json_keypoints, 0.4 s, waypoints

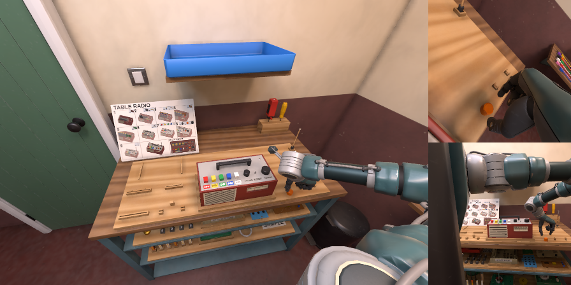R 293 -527 70, 0 0 -100, -10 -99 0, 26, tips 15 19 124, 15 75 125, 6 43 74, -10 40 66, -21 39 59. Base. Head -31 40. Camera 124 -49 635, 66 -39 -64, -51 -86 0
{"arm": {"points": [292.3, -527.5, 190.4, 294.9, -504.3, 70.5, 290.1, -549.7, 70.3], "thumb": [14.5, 18.5, 124.3], "index": [14.9, 75.0, 125.2], "middle": [6.3, 43.4, 73.6], "ring": [-9.7, 40.3, 66.1], "little": [-21.2, 39.0, 59.3]}, "base": [0.0, 0.0, 0.000], "head": [-0.532, 0.694]}

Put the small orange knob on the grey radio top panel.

{"arm": {"points": [294.0, -528.0, 159.0, 296.0, -509.5, 39.1, 292.3, -545.5, 38.9], "thumb": [15.2, 26.9, 123.9], "index": [15.5, 67.0, 124.7], "middle": [6.3, 43.4, 72.3], "ring": [-9.9, 40.2, 64.6], "little": [-21.4, 39.0, 58.0]}, "base": [-0.1, 0.0, 0.000]}
